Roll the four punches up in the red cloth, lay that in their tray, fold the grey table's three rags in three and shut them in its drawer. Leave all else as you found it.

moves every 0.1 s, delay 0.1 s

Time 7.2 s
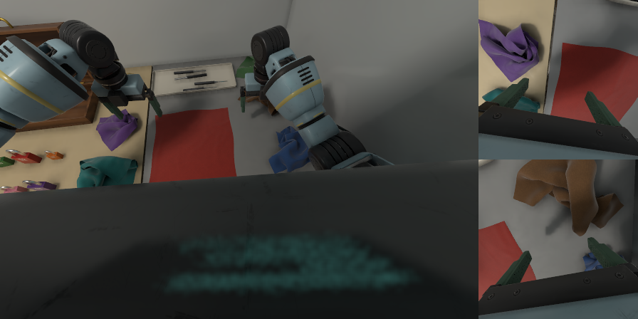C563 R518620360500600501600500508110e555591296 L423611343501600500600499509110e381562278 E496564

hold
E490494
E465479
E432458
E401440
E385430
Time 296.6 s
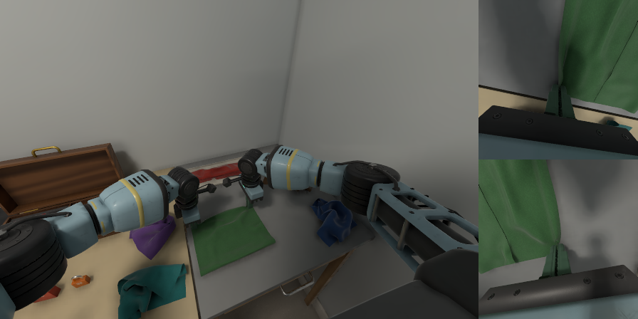C537 R509643363500600500460500592002e570572319 L461644340500600500539500408003e418570278 E483537

hold
hold
R501504499499500500508
hold
hold
hold
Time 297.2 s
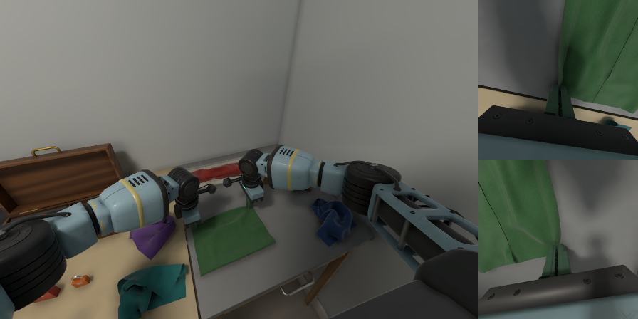C537 R510643363499600500460500592002e571572318 L461644340500600500539500408003e418570278 E483537

hold
R501503498500500499504 L500503498500500501497
R501501498501500500500 L500501498
R502497497503500501500 L501497497502500501500
R502493497504501502500 L501493496504499502504
R502490497505501502500 L501491496505499502500
R502490497505500501500 L501492496504500502500
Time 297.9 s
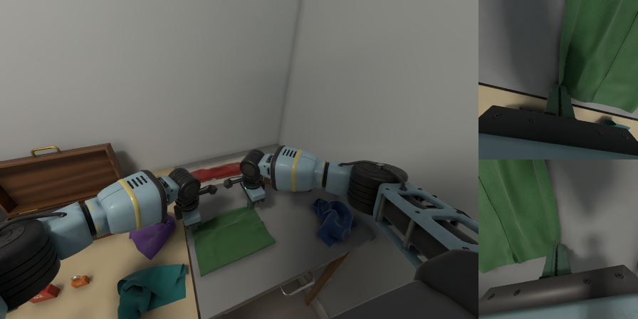C537 R510642361498600504461496592002e574571318 L461643339498600504539504408003e415568278 E483537

R501494497503500501500 L501494498503500501500
R500497499 L500496499502500501500
L500499500
hold
R500501499
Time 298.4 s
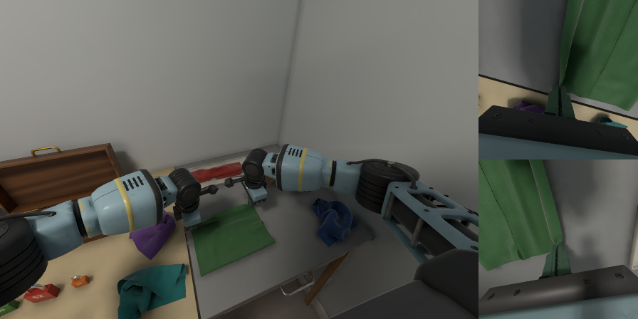C537 R511638361497600508461491592002e578570318 L462640338496600509539510409003e413566277 E483537

hold
R500501500501500500500
Re501509497
Re501518495
R500501499e499522493
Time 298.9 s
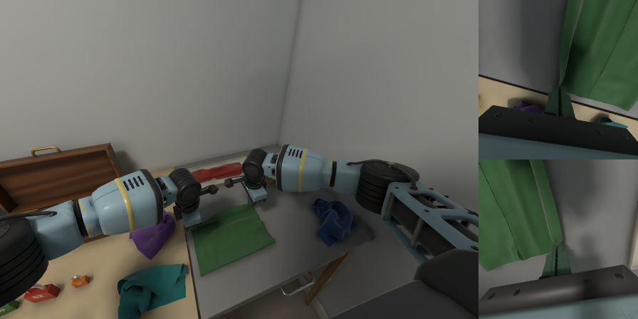C537 R511638361497600509461490592002e578571317 L462640338496600509539510409003e413566277 E483537

Re498522492
Re497521492
Re495522492
Re494522491
R499500500500499500500e493521491
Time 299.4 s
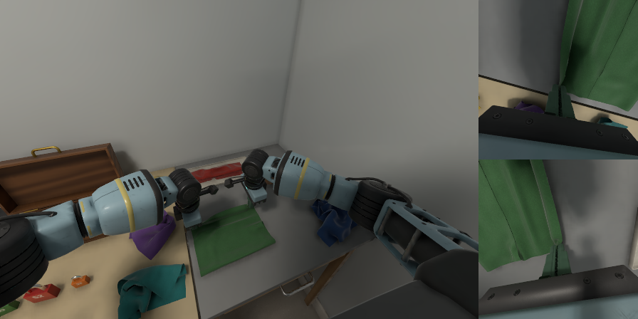C537 R511639360497600509461490592002e577583313 L462640338496600508539509409003e413567277 E483537

Re492521490
Re490521490
Re489519489
Re490516491
hold
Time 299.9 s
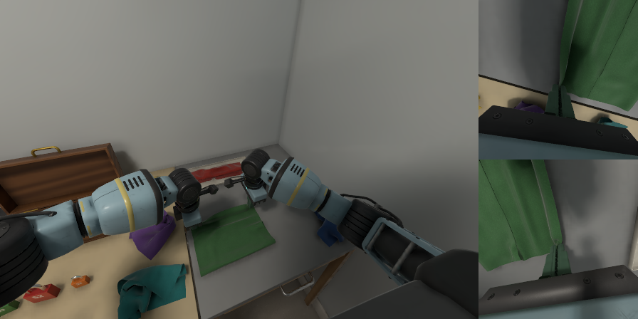C537 R511639360497600509461491592002e572594308 L462640338496600508539509409003e413566277 E483537

hold
hold
hold
R500498499501500501500 L500499499501500500500
R501496498502500501500 L501497498502500500500
R502492496504500502500 L502493495504500501500
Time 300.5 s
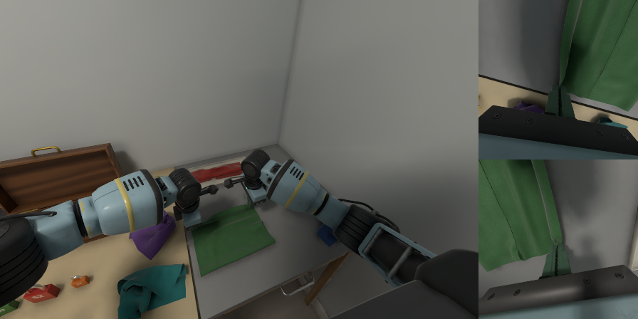C537 R511638360496599509461490591002e572596307 L462640338496600509539510409003e413566277 E483537

R503489493506500503500 L504489492506500503500
R504487490508500504500 L505487490508500504500
R505487488508500504500 L505487488509500504500
R506488486509500504500 L506489486509500504500
R506491485509500504500 L506491485509500504500
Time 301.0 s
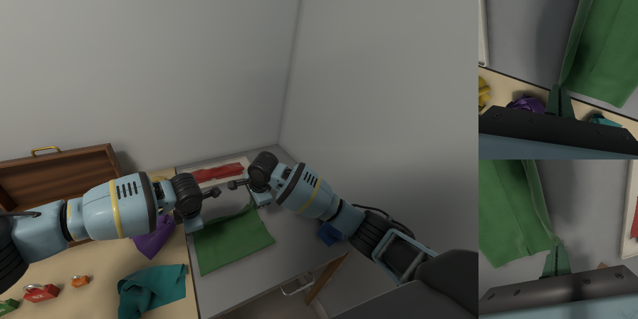C537 R512632356491597521462477590002e580598303 L464634333491597521538523411003e408563276 E483537

R507494484509500504500 L507493485510500504500e496492500
R507495484509500504500 L507495484510500504500
R507498484510500504500 L507497484509500504500
R507499484510500504500 L507498484509500504500
R507502483509500504500 L507501483509500504500
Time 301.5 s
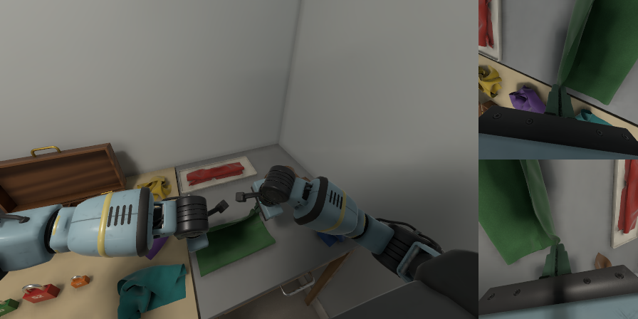C537 R516629347484591538464459584002e592601296 L468630325484591538536541416003e406560276 E483537

R507503483509500504500 L507504483509500504500
R507505484509500504500 L507506484509500505500
R507508484509500504500 L507507485510500505500
R507510485510500504500 L507510485510500504500
R506511486510500504500 L506511486509500504500
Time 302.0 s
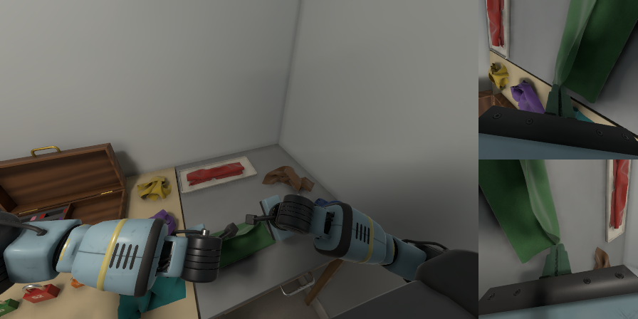C537 R520631338477582553468442575002e604603286 L471632316477581553532558425003e410563277 E483537

R505512488509500504500 L505512488508500504500
R504511490507500504500 L504511491507500503500
R502508493505500503500 L503508494505500502500
R501505497503500501500 L501505496503500501500
R501502499 Le504499501
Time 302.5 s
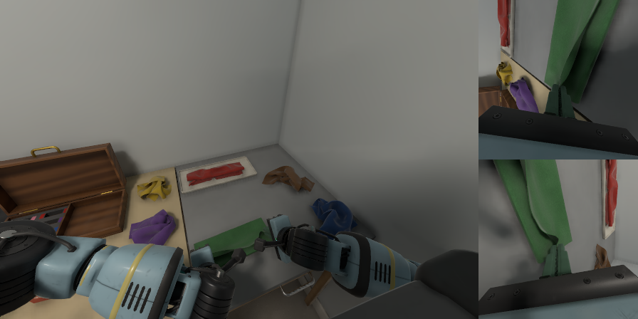C537 R522636332472571564472430566002e611605276 L474638310473572564529570434003e416570278 E483537

L500501500
hold
hold
R501501498 L501500498500500501500
R502501495 L501501497
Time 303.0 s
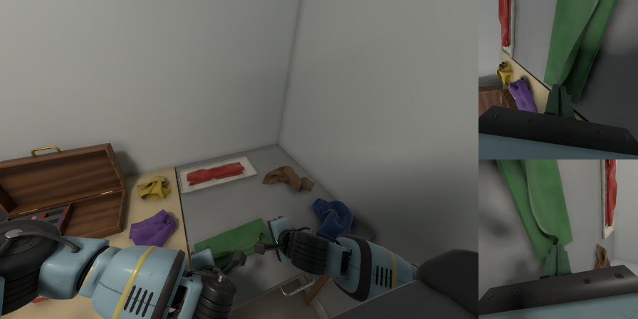C537 R523637332472571565472429565002e612605275 L474638310473571565528570435003e417569278 E483537

L501501497
hold
hold
hold
Re496508492
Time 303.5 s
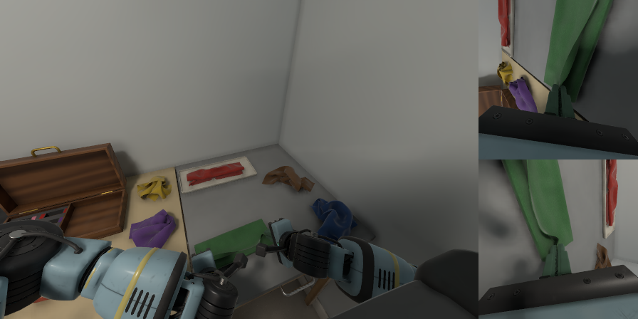C537 R523637331472571565472429565002e613605274 L475638309472571565528571435003e418570278 E483537

Re492516483
Re488521477
R499500500e486522475
Re483522474
Re481521473
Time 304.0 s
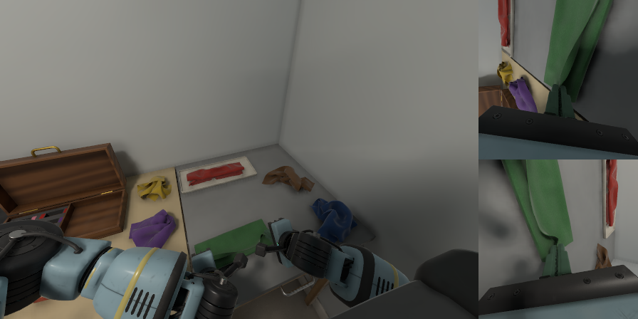C537 R523637331472571565472429565002e608613266 L474638309472571565528571435003e418570278 E483537

Re479521473
Re478519475
hold
R500499500e494504494
Re498501497
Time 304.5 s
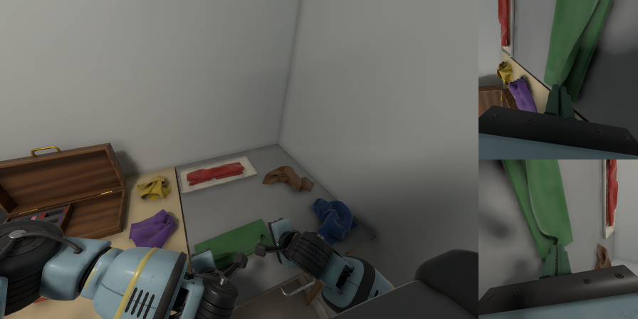C537 R523637331473571565472429565002e599622254 L475638309472571565528571435003e418570278 E483537

hold
hold
hold
R500500500500500500524 L500500500500500500523
hold
hold
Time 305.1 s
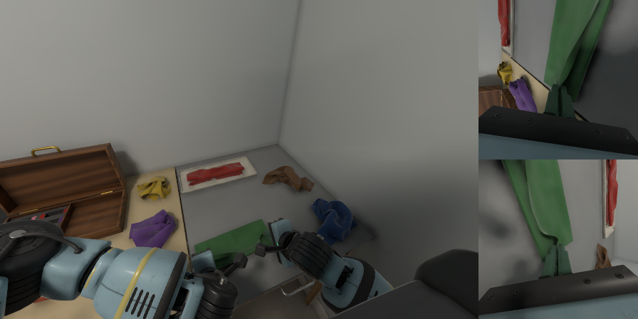C537 R523637331472571565472429565010e598622253 L474639309472571565528571435011e418570278 E483537

hold
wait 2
R500500499
R501500498 L501500498
R502500495499500500500 L503500495
R504500491498500499500 L505500490499501500500
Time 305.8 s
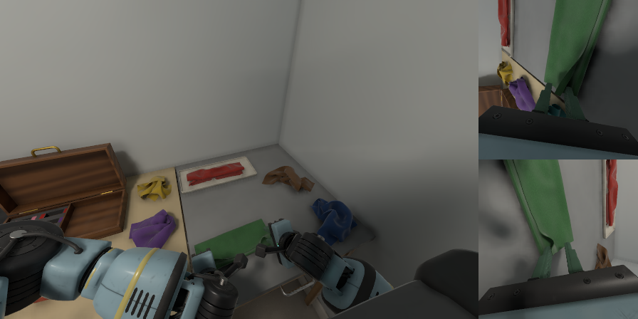C537 R523637330472571565472429565026e599622253 L475638308472571565528571435026e418570278 E483537

R506501486498500499500 L506501486498500499500
R507501484497500499500 L506501484497500498500
R507500484496500498500 L507501483496500498500
R506500485496499498500 L507500484496500499500
R506501486 L506501487497500499500
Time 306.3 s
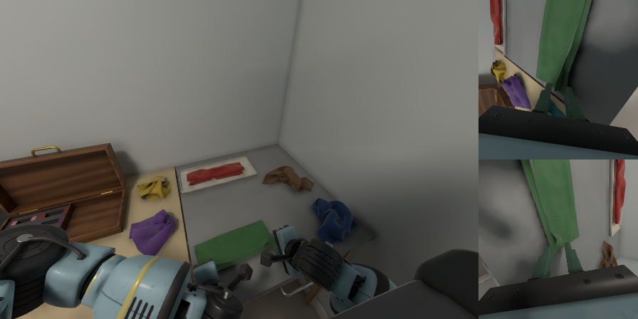C537 R527637323474575561471434569026e602621250 L478639301474575561529567431026e419572278 E483537

R504500491498500499500 L504501491
R502500495 L502500495499500500500
hold
hold
R500500499501500501500 L500499501500499499510
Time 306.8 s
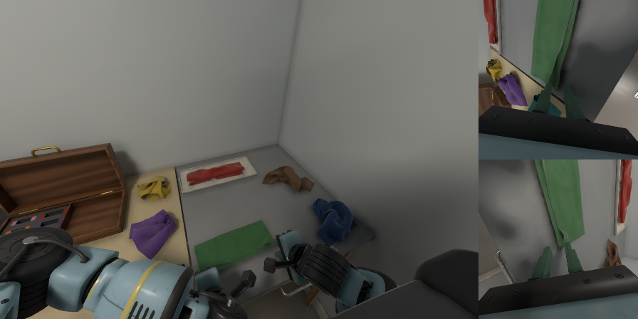C537 R528637319475577559470436570026e604620248 L480639297474576559530565430026e420574277 E483537

R502499499503501501500 L500497501499498498500
R504498497507502503500 L499493500498497496500
R506497496511502505500 L499490500497495494500e491494499
R508496494514503506500 L499488501496493493500
R510495493515503506500 L500487502495492492500
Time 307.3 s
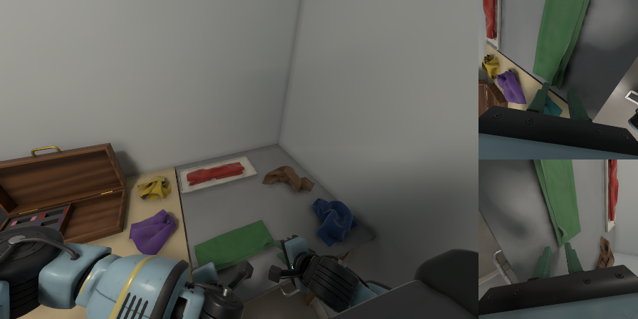C537 R530636318472567569475426563026e607619241 L479636298476580555538560430036e418573277 E483537

R511497490514502505500 L499489502495491491500
R513498487513502504500 L498491503496489491500
R515500484511501504500 L498493504496488491500
R517501481509501504500 L498495505496486491500
R518501481508500503500 L498496505497486491500
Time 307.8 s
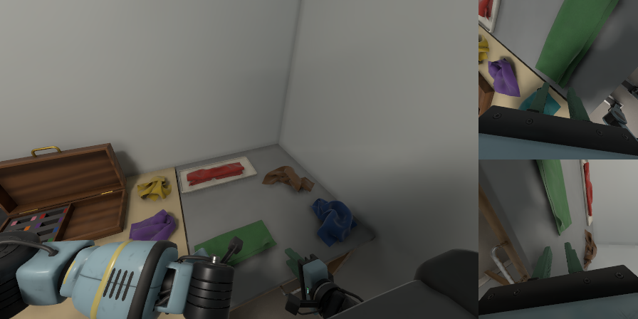C537 R537635311470547583484412544026e614612220 L478630299481588544561546435036e412573275 E483537

R518501480508500503500 L497496505497486491500
R517502480507501503500 L498497505497486491500
R516502481507501502500 L498497506497485492500
R514505483506500502500 L498498506497485492500
R512508485 L498498506496485492500e496503497
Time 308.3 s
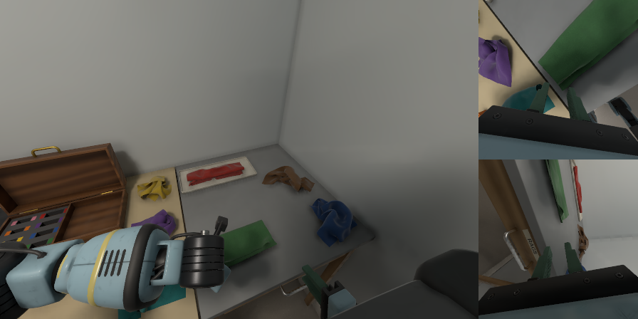C537 R546636301468534588488406532026e612600196 L477629302485593533582530452036e409576272 E483537

R509511488 L498500506496485493500e497503498
R506513491499500499500 L497501506496485494500
R504515493497500499500 L497501506496485494500
R504515493497500499500 L498501507496484494500
R504515493497500499500 L498502506496484494500
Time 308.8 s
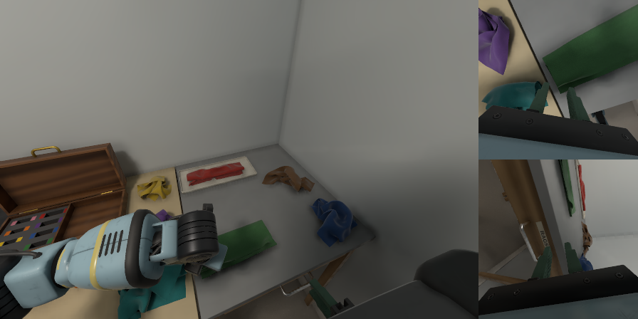C537 R550643295467535588488406533026e604596184 L476628305489597522596516476036e407579271 E483537

R504515493497500499500 L498502506496484494500
R503516494497500499500 L497501506496484494500
R502517495497500499500 L498502506496485495500
R501518499497500499500 L498504506496485495500
R500519502497500499500 L498505507496484496500
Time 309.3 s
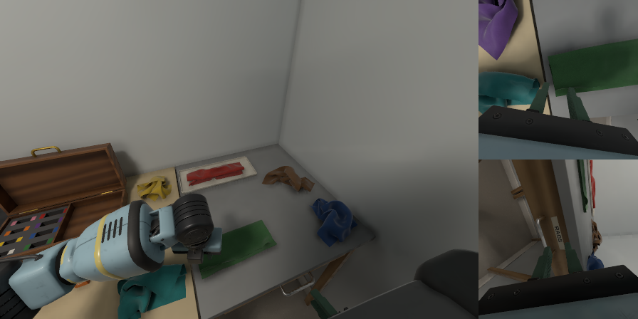C537 R552652292468541586486409538026e602596183 L475630309495599511600505505036e407582269 E483537

R499520504497500499500 L497506506495484497500
R498520505497500499500 L498506505495484497500
R498519505497500499500 L498506505496485497500e502503499
R499517504497500499500 L499505505497487497500
R500511502 L499503503498491498500
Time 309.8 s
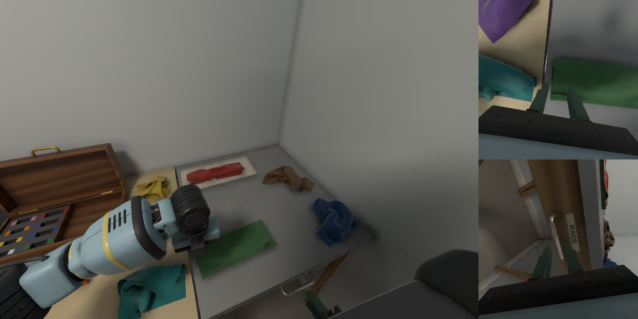C537 R551662294469546583485411543026e603601188 L473633312499600502594501533036e409585268 E483537

R500506501 L499502502498495499500
hold
R500501500 L500500500
hold
hold
R499500502500500499508
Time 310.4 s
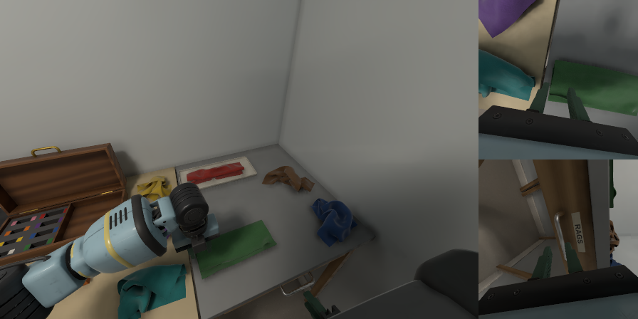C537 R551665294469547583484412544026e603603190 L473633312500600500592500539036e409586268 E483537

R498500504
R496499507
R495500510
R495502514
R494505515
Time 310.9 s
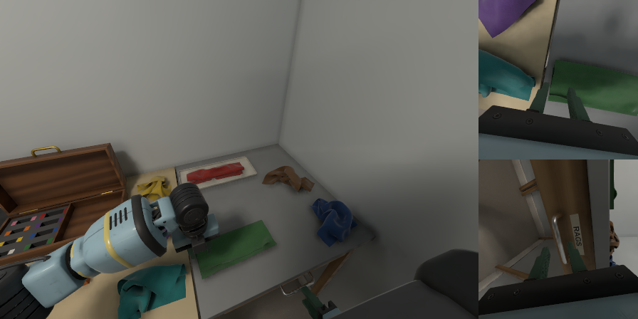C537 R549664297470547583484412544034e604605194 L473633312500600500592500539036e409586268 E483537

R494506514
R495506512
R497505508
R499502504
R500501501
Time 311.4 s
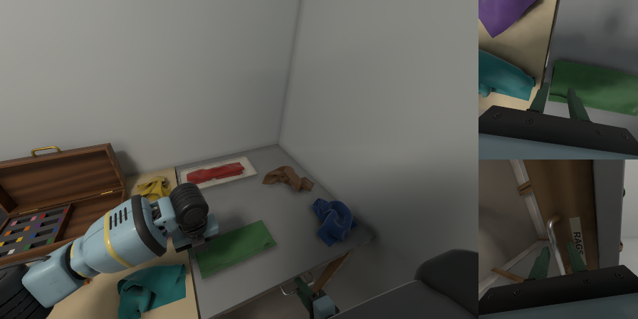C537 R547667304470547583484412544034e604610201 L473633312500600500592500539036e409586268 E483537

hold
hold
hold
R500500500500500500466
hold
hold
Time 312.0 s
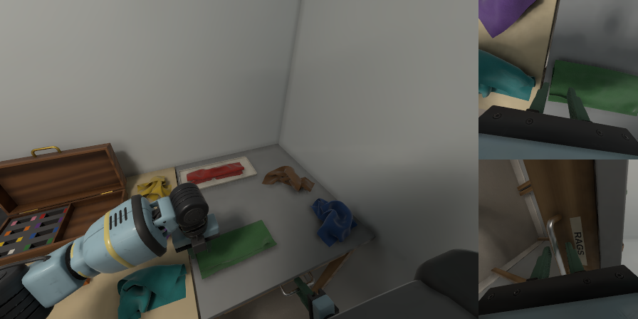C537 R547667304470547583484412544021e605610201 L473633312500600500592500539036e409586268 E483537

hold
hold
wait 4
R500499499
R501499496
R503499491
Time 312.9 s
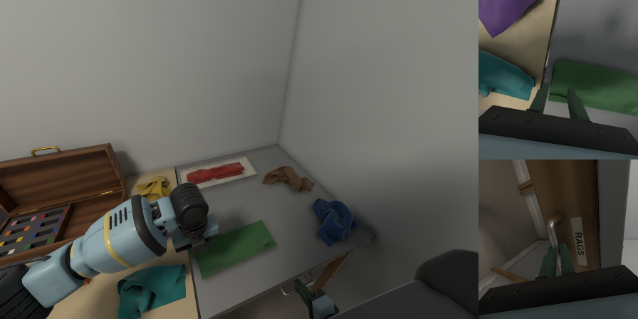C537 R547668304470547583482412543010e605610201 L473633312500600500592500539036e409586268 E483537

R505499486
R506499482
R506499481
R506499481
R506499481
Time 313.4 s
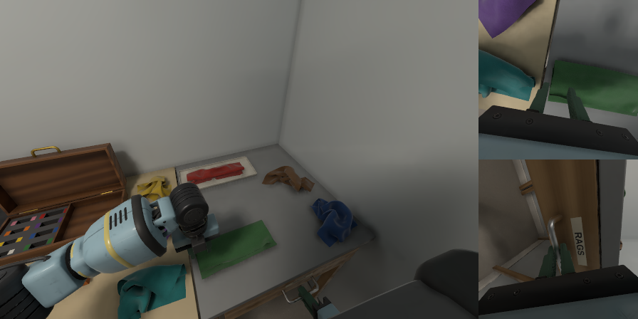C537 R549668299470547583482412543010e602607195 L473633312500600500592500539036e409586268 E483537

R505499482
R505499482
R505499481
R505499481
R505499481
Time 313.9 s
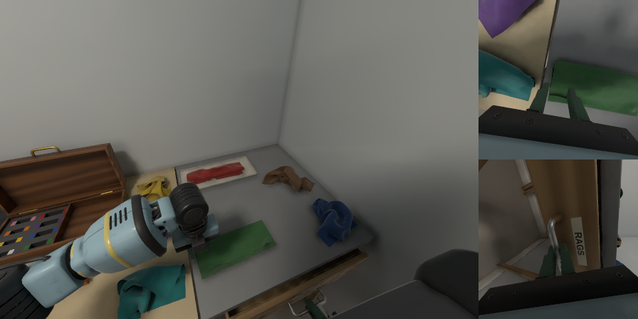C537 R552668291469547583482412543010e597602185 L473634312500600500592500539036e409586268 E483537

R505498481
R505498481
R504498481
R504498481
R504498481
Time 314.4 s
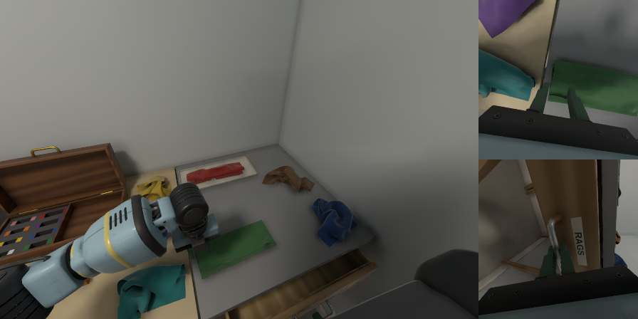C537 R555668283470547583482412544010e590597176 L473634312500600499592500539036e409586268 E483537

R504498481
R503498480
R503498480
R503498481
R503498481
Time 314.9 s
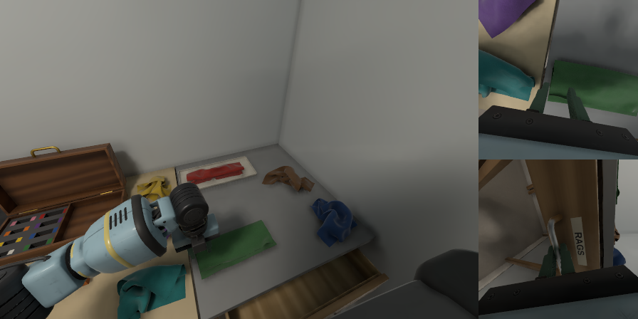C537 R558668275470547583482412544010e581592170 L473634312500600500592500539036e409586268 E483537

R503498480
R503498480
R503498480500500502500
R503498480
R502498482500499502500
